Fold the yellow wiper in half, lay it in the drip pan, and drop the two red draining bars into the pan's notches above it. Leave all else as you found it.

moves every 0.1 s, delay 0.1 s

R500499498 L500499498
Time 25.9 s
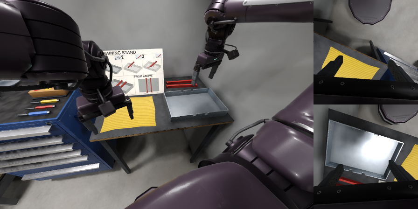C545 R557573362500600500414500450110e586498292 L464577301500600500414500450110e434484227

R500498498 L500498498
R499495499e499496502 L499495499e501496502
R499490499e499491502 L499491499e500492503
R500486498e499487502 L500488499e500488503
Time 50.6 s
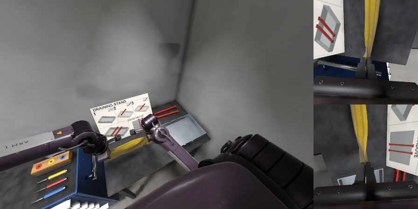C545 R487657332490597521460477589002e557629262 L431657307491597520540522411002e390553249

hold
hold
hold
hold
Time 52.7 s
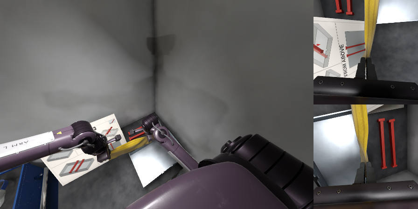C545 R486657332490597520460477589002e556629261 L431657306490598520540522411002e389553247

hold
hold
hold
hold
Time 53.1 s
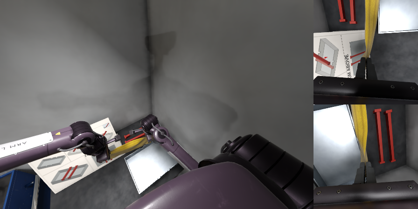C545 R486657331490597520460477589002e556629261 L430657305490598520540522411002e388553246

hold
hold
hold
hold
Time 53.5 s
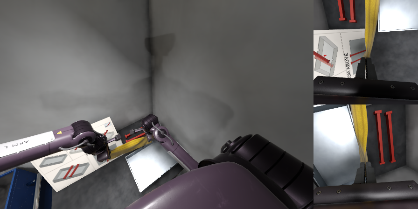C545 R487657333490597521460477589002e557629262 L431657307491597520540522411002e390553249

hold
hold
hold
hold
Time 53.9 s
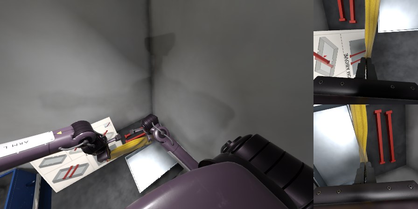C545 R487657332490597521460477589002e557629262 L431657307490597520540522411002e390553249

hold
hold
hold
R511499511500497500500 L515499506500497500500
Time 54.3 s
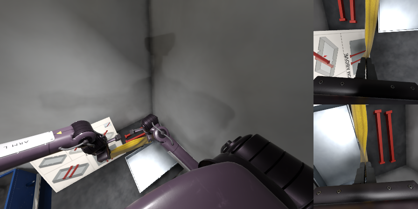C545 R487657332490597521460477589002e557629262 L431657307490597520540522411002e390553249

R523499525500494500500 L529499514500495500500
R532499534500493500500 L540500521500493500500
R535499538500492500500 L544500523500492500500
R532500534500493500500 L540499521500493500500
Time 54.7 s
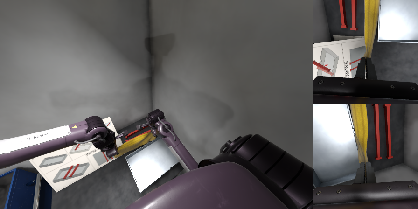C545 R495657342489597520454477586002e551629260 L442657313489598519546522414002e398555258

R525500526500494500500 L531499515501494501500
R514498513 L517498507501496500500
L505499500
R499498498
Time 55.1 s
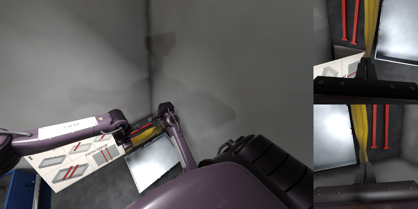C545 R505657353487597518446478581002e541629260 L455657319487597518554522419002e409558266

hold
hold
hold
R501499500 L501499500
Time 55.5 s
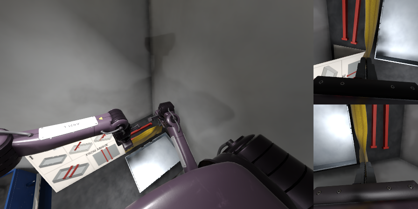C545 R505657354487597518446478581002e542629262 L455657320488597519554522419002e410558267

R501499500
L500499499
hold
hold
hold
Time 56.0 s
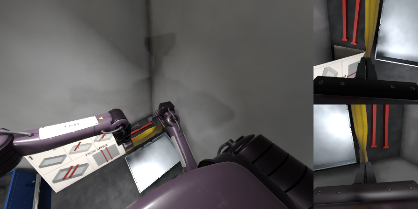C545 R506657354487597518446477581002e542629262 L455657320488597519554522419002e410558267

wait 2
R500512498 L499513498
R500525497 L499526498
R500532496 L500532496500500501500
R502532494500499499500 L502532494
